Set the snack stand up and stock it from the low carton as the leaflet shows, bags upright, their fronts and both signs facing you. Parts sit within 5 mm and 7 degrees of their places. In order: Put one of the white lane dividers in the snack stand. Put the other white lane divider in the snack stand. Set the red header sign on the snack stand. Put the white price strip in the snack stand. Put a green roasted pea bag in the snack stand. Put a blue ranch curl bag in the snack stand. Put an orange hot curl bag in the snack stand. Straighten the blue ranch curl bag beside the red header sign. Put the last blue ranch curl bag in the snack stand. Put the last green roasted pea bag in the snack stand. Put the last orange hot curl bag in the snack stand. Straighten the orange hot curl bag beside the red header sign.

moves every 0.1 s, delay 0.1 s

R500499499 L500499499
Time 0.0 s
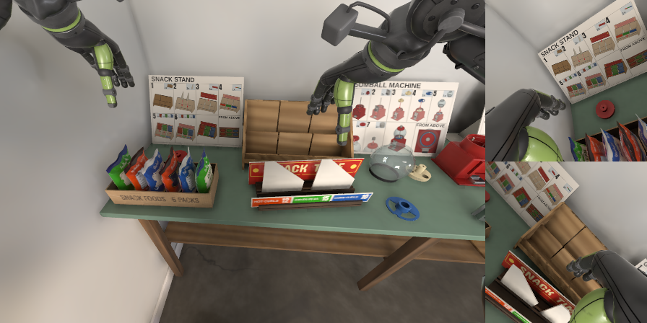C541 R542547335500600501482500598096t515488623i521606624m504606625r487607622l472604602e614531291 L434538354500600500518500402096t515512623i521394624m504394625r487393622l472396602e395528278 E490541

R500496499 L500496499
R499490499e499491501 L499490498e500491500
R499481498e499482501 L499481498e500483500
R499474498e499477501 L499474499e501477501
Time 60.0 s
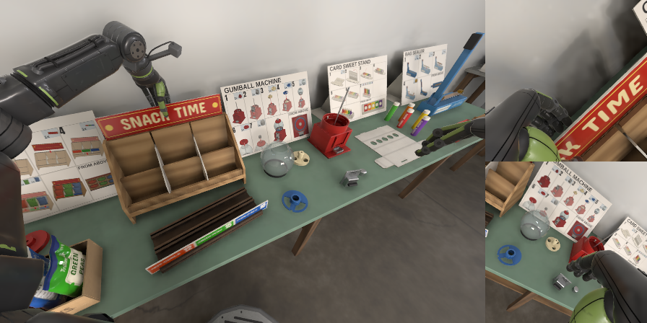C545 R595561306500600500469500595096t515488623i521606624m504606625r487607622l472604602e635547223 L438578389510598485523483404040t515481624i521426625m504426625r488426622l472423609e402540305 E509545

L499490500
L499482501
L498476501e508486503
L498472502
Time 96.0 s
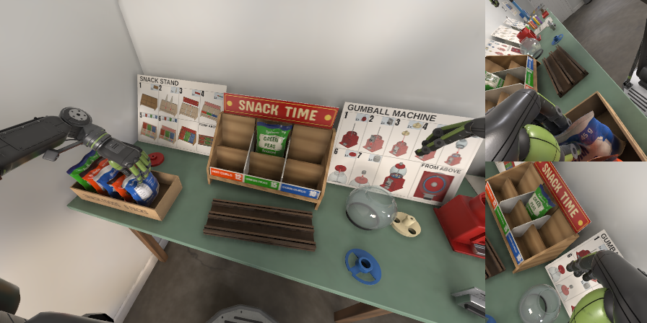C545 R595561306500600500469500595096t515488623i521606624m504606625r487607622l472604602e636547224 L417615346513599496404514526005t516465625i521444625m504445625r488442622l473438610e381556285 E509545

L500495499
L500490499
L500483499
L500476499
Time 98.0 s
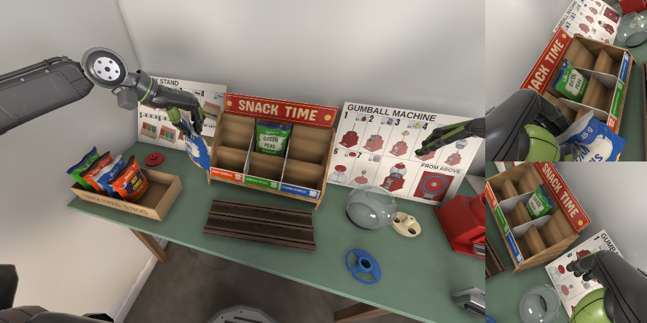C545 R595561306500600500469500595096t515488623i521606624m504606625r487607622l472604602e635547224 L471574354512599506414514451005t517465626i521444625m504446625r488442621l473438610e385541290 E509545

L554490507501482500500
L554490507500482500500
L554490506500482500500
L554490507500481500500e553474524
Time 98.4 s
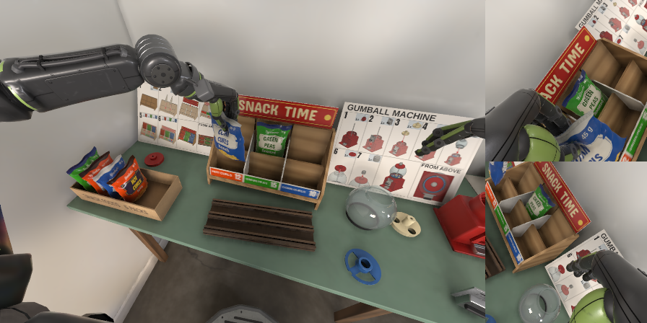C545 R595561306500600500469500595096t515488623i521606624m504606625r487607622l472604602e635547224 L494570357510599509430514430005t517465626i521444625m504446625r488442621l473438610e400531302 E509545

L553490507501481500500e559475521
L554489507501482500500e562479517
L554490507501482499500e565483513
L552491507500481499500e568486508
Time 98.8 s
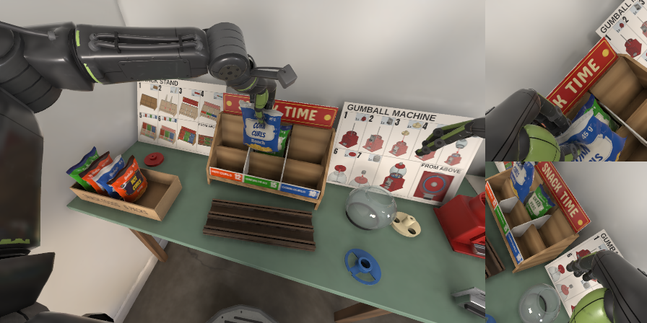C545 R595561306500600500469500595096t515488623i521606624m504606625r487607622l472604602e635547224 L521566361507599512454514412005t517465626i521445625m504446625r488442621l473438610e431519312 E509545

L552491507500481500500e571491503
L551491507501482500500e573496498
L547495506501483500500e569505495
L540499505501484500500e562515494
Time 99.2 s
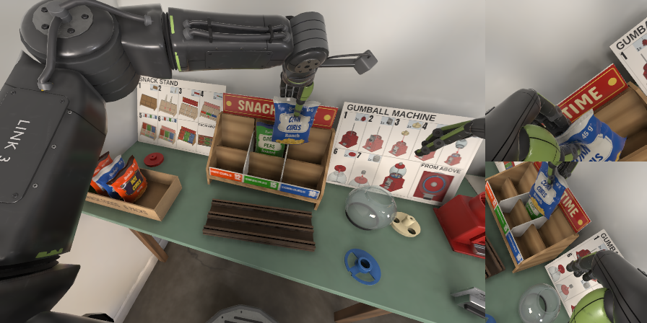C545 R594561306500600500469500595096t515488623i521606624m504606625r487607622l472604602e635547224 L542563365503599514479514403005t517465626i521445625m504446625r488442621l473438610e460517312 E509545

L531504503500486500500e551522495
L521506502500489499500e539521496
L511507501501492499500e525516497
L504506500501495500500e515512498
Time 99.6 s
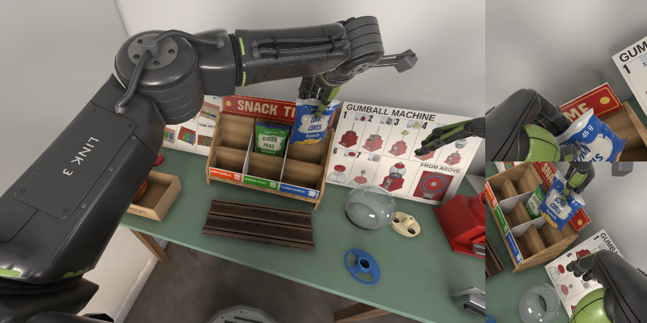C545 R594561306500600500469500595096t515488623i521606624m504606625r487607622l472604602e634547224 L553566366501599514496514401005t517465626i521445625m504446625r488442621l473438610e476525310 E509545

L500503499
hold
hold
hold
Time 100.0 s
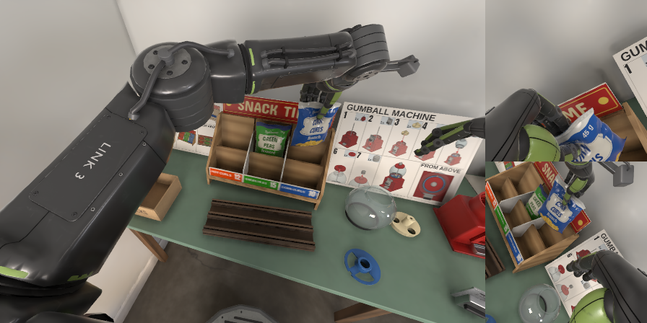C545 R594561306500600500469500595096t515488623i521606624m504606625r487607622l472604602e635547224 L554567366500599514498514401005t517465626i521445625m504446625r488442621l473438610e478527310 E509545

hold
hold
L497499499
hold
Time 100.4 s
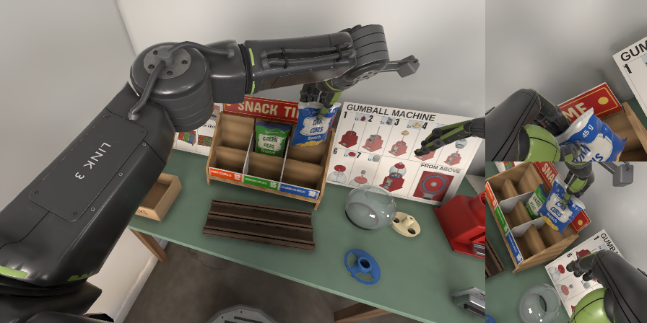C545 R594561306500600500469500595096t515488623i521606624m504606625r487607622l472604602e634547224 L553567366500599514497514401005t517465626i521445625m504446625r488442621l473438610e478527311 E509545

L497498499
hold
hold
hold
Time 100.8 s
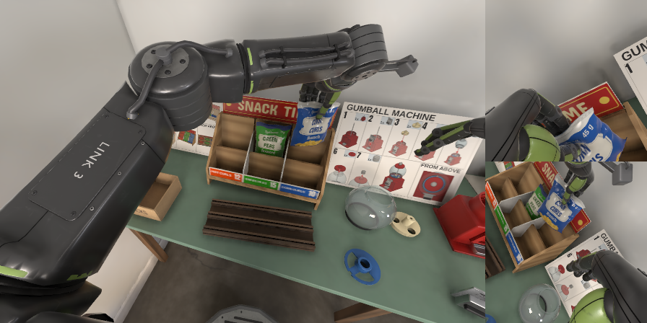C545 R594561306500600500469500595096t515488623i521606624m504606625r487607622l472604602e635547224 L553567366500599514497514401005t517465626i521445625m504446625r488442621l473438610e477527311 E509545

hold
L497499500498499498500
L496500502497498496500e499507503
L495504506496498495500e499514506
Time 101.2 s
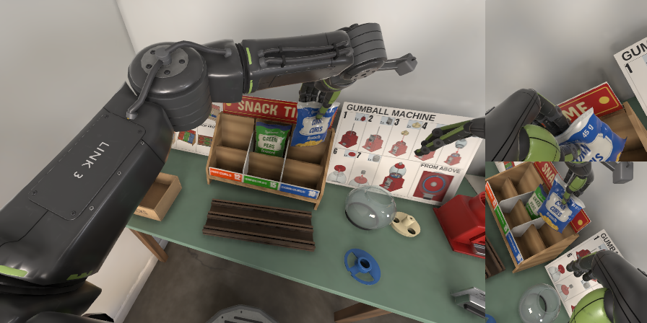C545 R594561306500600500469500595096t515488623i521606624m504606625r487607622l472604602e634547224 L553567367503599512499512401005t517465626i521445625m504446625r488442621l473438610e477528311 E509545

L496508509495498495500
L498512512496498496500
L501516511
L502517507
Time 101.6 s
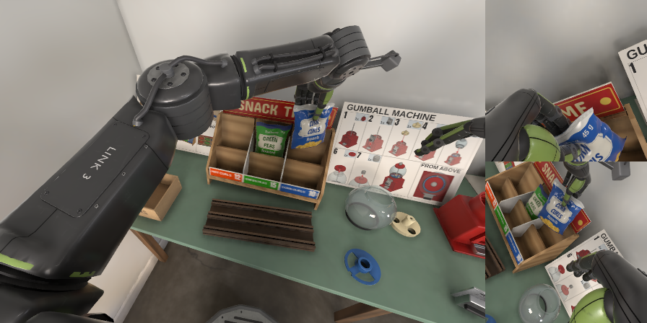C545 R594561306500600500469500595096t515488623i521606624m504606625r487607622l472604602e635547224 L553573371508599507502506400005t517465626i521445625m504446625r488442621l473438610e478533313 E509545

L503517502500501500500
L504515500500503500500
L504514500500505500500
L503512501500509499500
